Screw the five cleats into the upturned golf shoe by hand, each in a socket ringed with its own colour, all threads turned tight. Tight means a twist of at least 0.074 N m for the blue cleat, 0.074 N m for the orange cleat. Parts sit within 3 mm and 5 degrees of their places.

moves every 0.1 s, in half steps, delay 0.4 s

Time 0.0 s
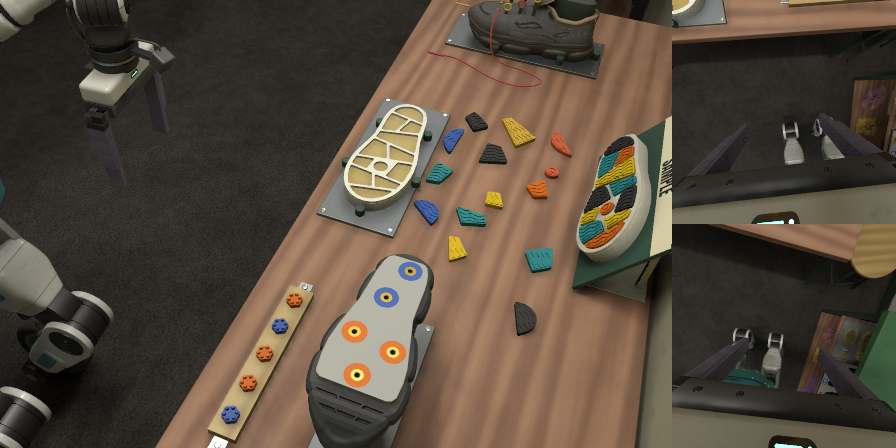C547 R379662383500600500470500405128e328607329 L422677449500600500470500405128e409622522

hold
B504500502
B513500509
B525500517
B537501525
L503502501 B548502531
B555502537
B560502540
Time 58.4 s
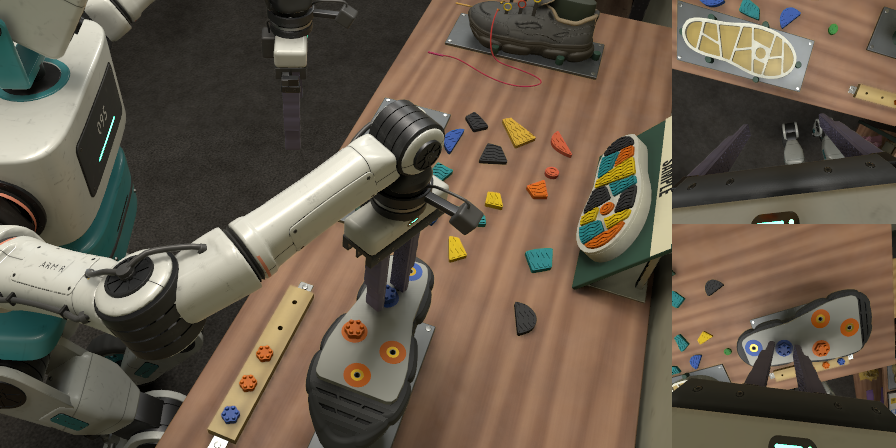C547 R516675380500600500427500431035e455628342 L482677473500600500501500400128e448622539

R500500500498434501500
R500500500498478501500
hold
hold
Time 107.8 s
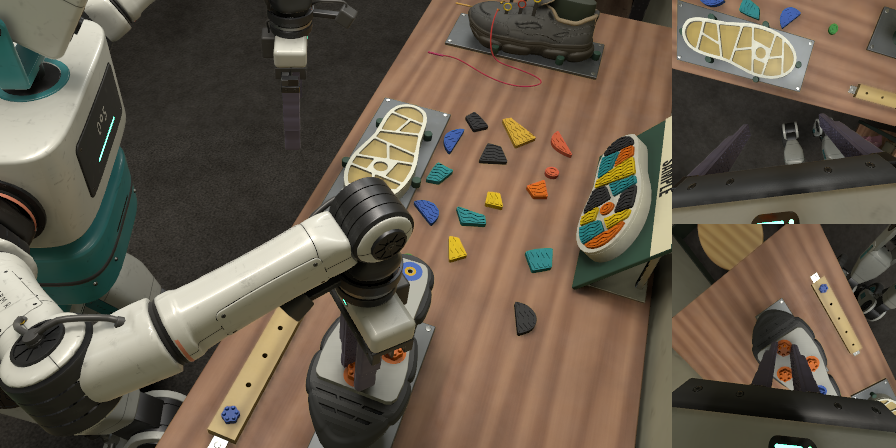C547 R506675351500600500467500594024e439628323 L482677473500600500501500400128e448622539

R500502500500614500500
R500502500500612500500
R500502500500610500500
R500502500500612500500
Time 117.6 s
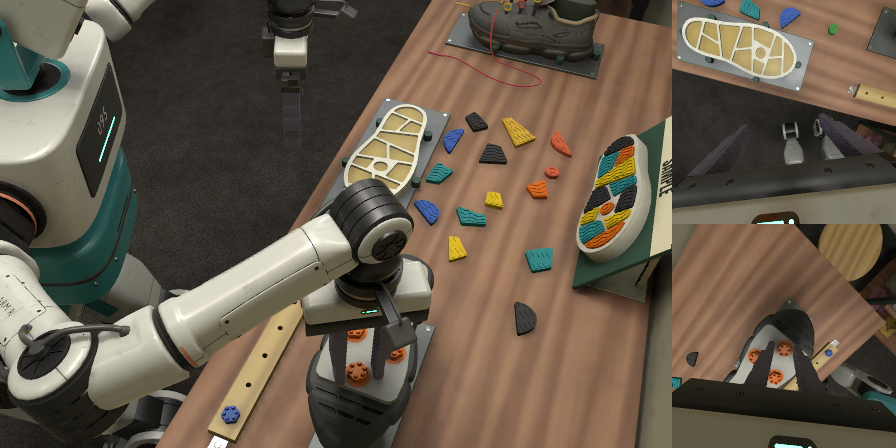C547 R506675351500600500404500472035e440630322 L482677473500600500501500400128e448622539

R500502500498384501500
R500500500498392501481
R500500500500432500500
hold
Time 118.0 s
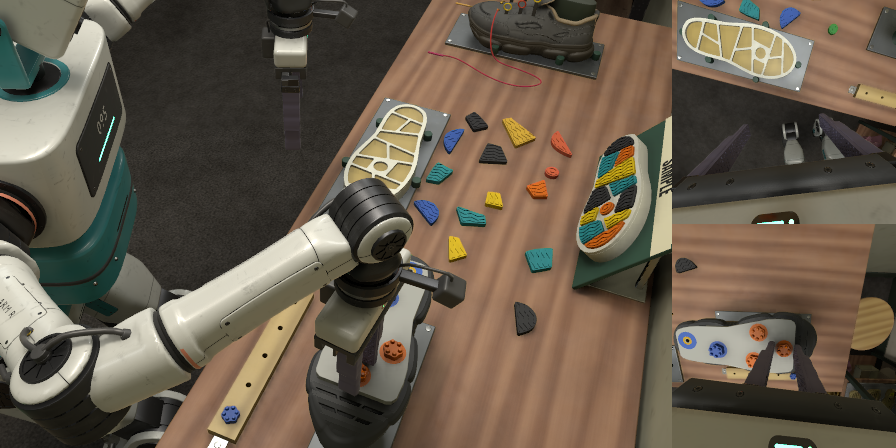C547 R506675351500600500462500408035e441631322 L482677473500600500501500400128e448622539

hold
hold
hold
hold
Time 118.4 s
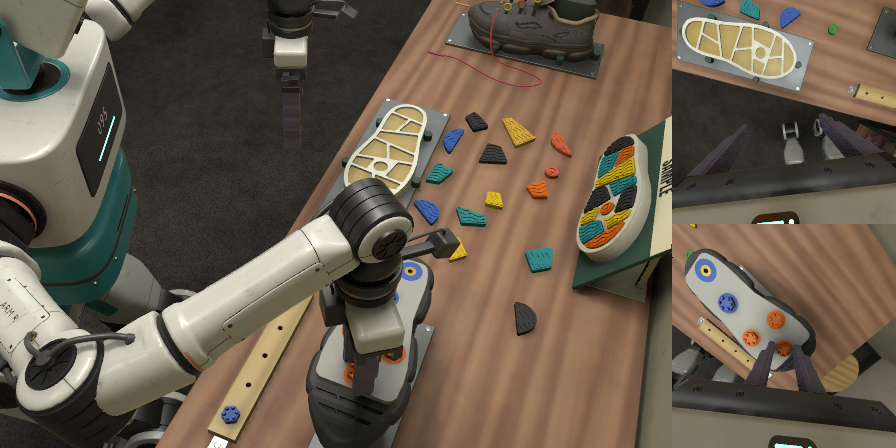C547 R506675351500600500524500403026e441633322 L482677473500600500501500400128e448622539

hold
R500500500500548500500
R500500500500598500500e496490500
R500498500500616500500
R500498500500616500500
R500500500500616500500
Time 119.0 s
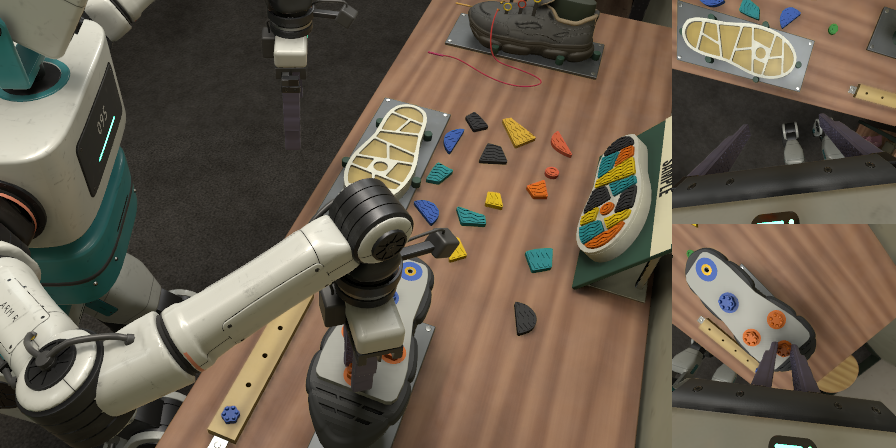C547 R506675351500600500519500402024e441633322 L482677473500600500501500400128e448622539

R500500500499616498500
R500500500499616498500e496490500
R500500500500616500500
R500500500500618500500
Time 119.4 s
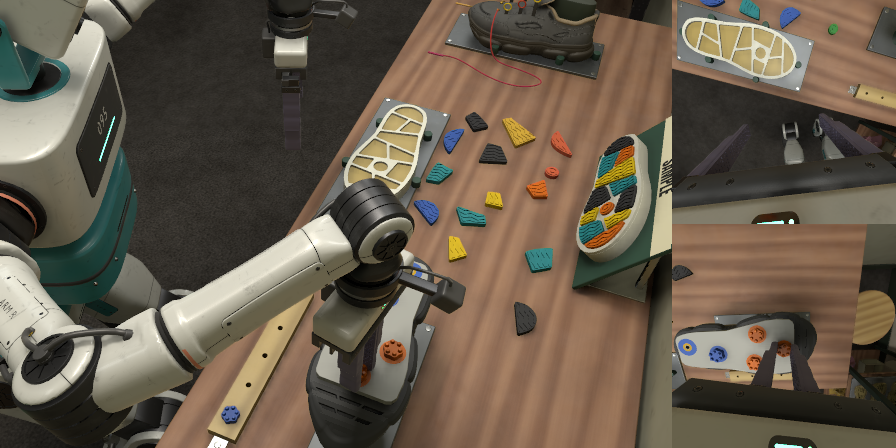C547 R506675351500600500446499416024e441632322 L482677473500600500501500400128e448622539

R500500500499618498500
R501500502499616498500e496490500
R501500502499616498500
R502500499499616498500
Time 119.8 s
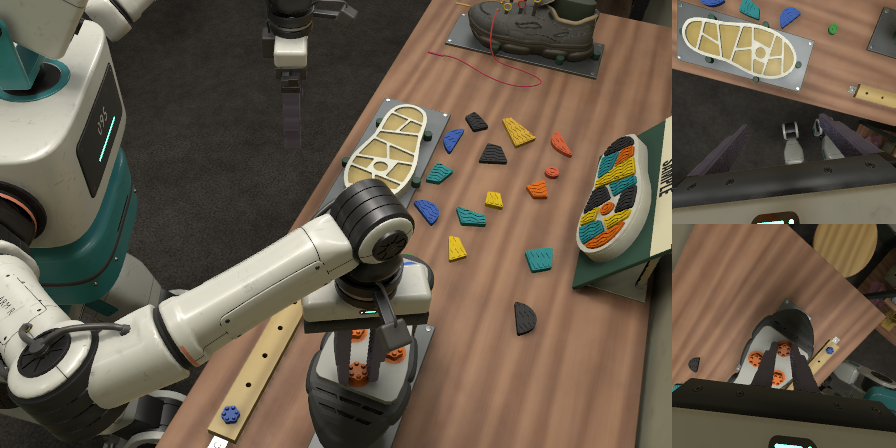C547 R506675351499600500400499500024e440630323 L482677473500600500501500400128e448622539

R502500499499616498500
R502500499499616498500e496490500
R502500499499616498500
R502500499499618498500
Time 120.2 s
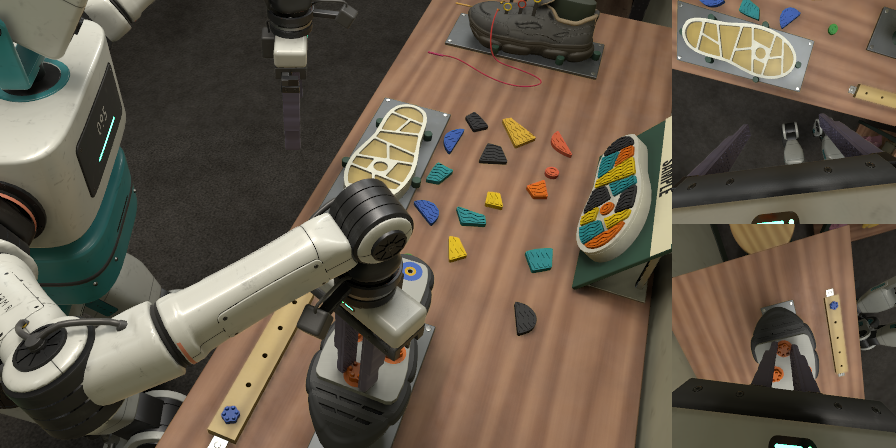C547 R506675351500600500438500578024e440629323 L482677473500600500501500400128e448622539

R502500499499618498500
R502500499498616501500e496486505
R502500499498616501500
R502500499497616499500
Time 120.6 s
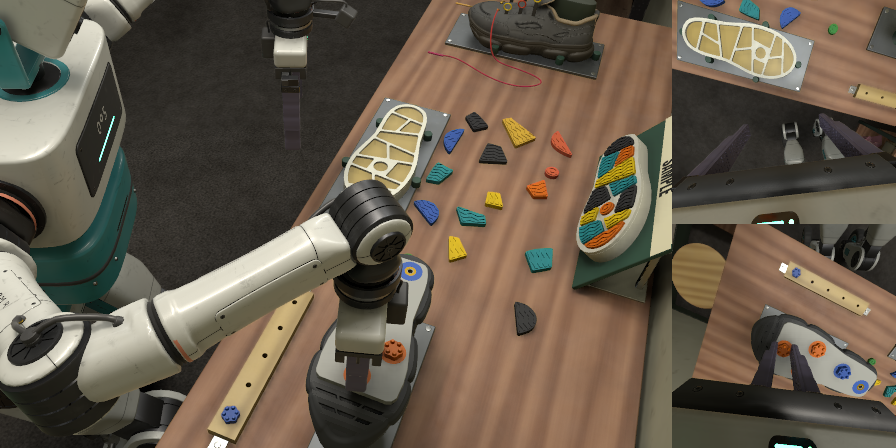C547 R506675351500600500521500598024e439627323 L482677473500600500501500400128e448622539

R502500499499616498500
R502500499500616500500
R502500499498616501500e497486507
R502500499498616501500
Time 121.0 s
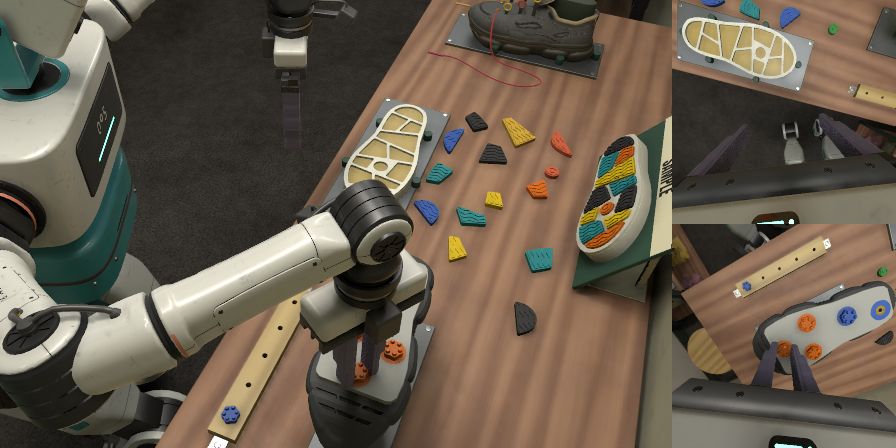C547 R506676351500600500589500545024e438625323 L482677473500600500501500400128e448622539

R502500499500606500511
R500500500500566500500
R500500500500526500500
R500500500500504500500
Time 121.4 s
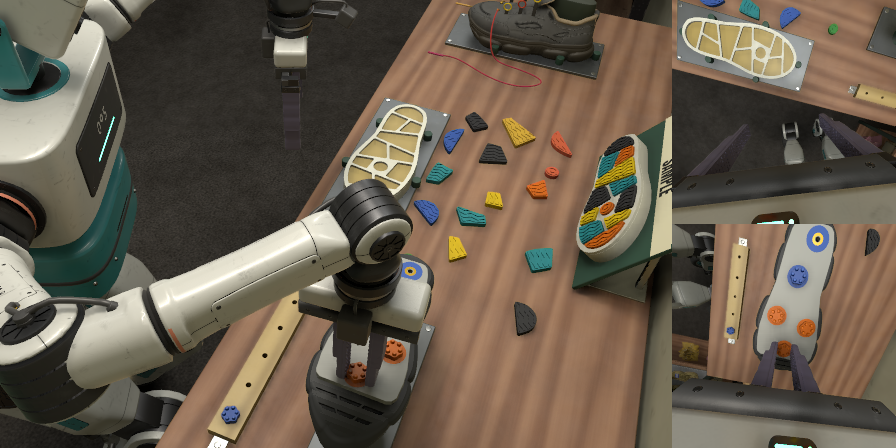C547 R506676351500600500591500459024e438623324 L482677473500600500501500400128e448622539

R500500500500488500500
R500500500498452501500
R499500498498416501500
R500500500500396500500
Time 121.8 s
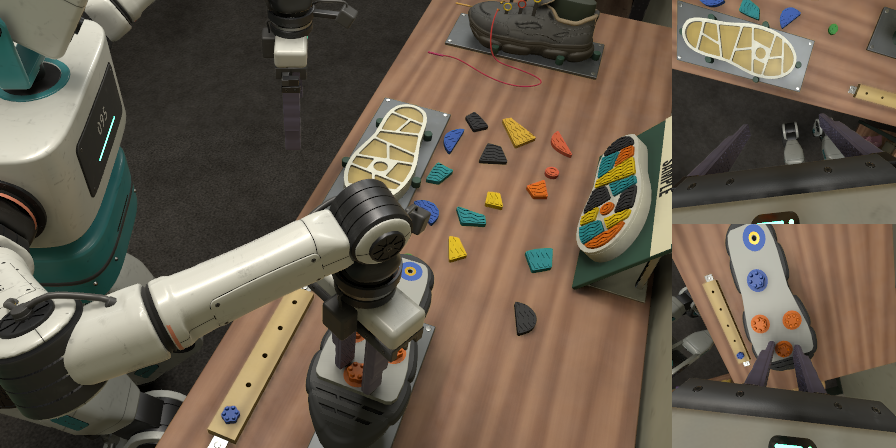C547 R506676351500600500567500426035e437622324 L482677473500600500501500400128e448622539

R500500500501392502500e502506499
R500500500501390502500
R500500500500390500500
R499500498500390500500
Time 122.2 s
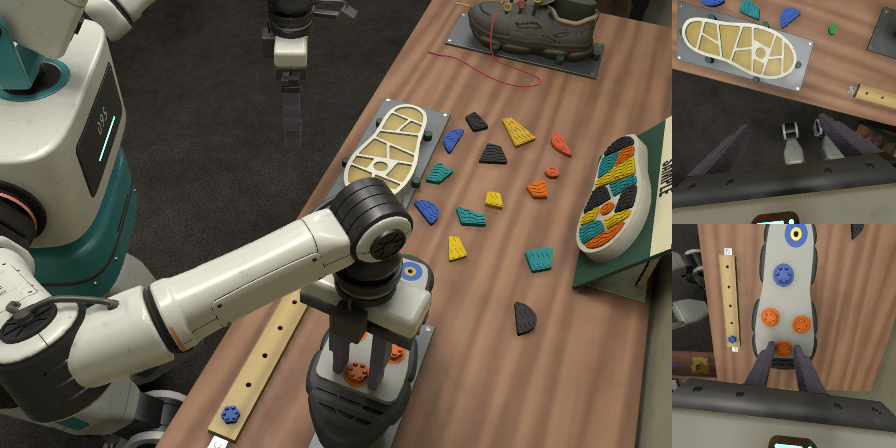C547 R506675351500600499593500462035e438623324 L482677473500600500501500400128e448622539

R500500500500390500500
R500500500500392500500e502502499
R500500500500392500500
R500500500500390500500
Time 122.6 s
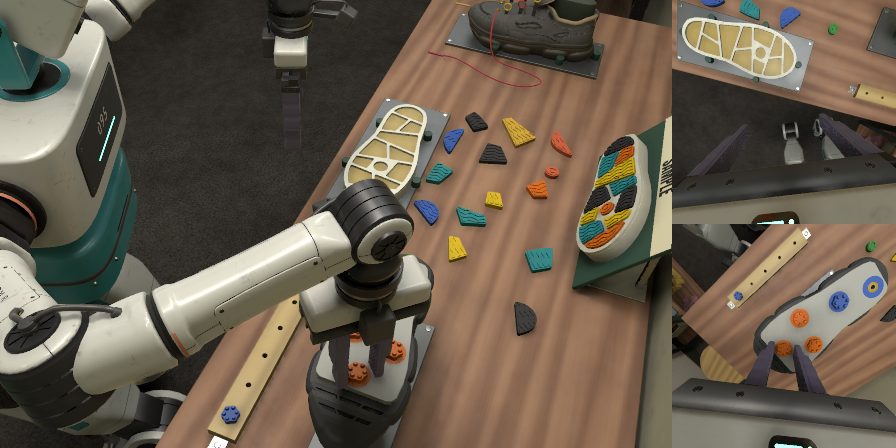C547 R506676351500600500594500534035e438625323 L482677473500600500501500400128e448622539

R500502500500390500500
R500500500500390500500
R500500500500390500500
R500500500500390500500e500502500
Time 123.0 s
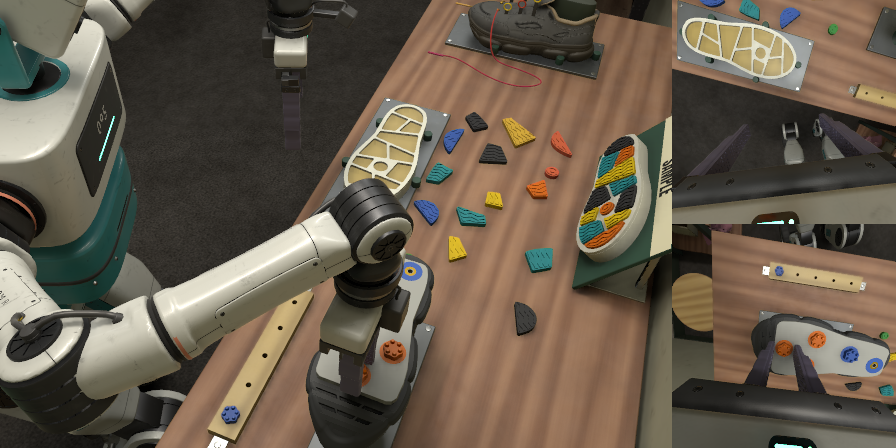C547 R506675351500600500528500596035e439626323 L482677473500600500501500400128e448622539

R500500500500390500500
R500498500500392500500
R500502500499392503500
R500500500499390503500
